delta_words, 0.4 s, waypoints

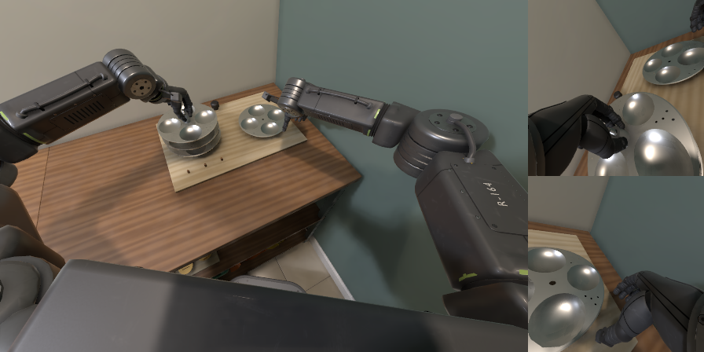R 90 452 522, -15 98 9, 53 0 85, 59, tips 13 4 105, 18 75 105, 3 76 105, -10 76 102, -23 77 91. L -238 382 472, 0 100 0, -18 0 -98, 12, tips 12 -27 104, 20 -49 105, 5 -52 105, -9 -36 47, -18 -35 43. Base. Camera 502, 0 83 55, 100 0 0

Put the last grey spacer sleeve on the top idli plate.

R left 1 open 1t500500500i500501500m500499500r500500500l500500500 L up 3 tipaway 0 open 2t500502500i500498500m500498500r501501500l500500500 B500500500
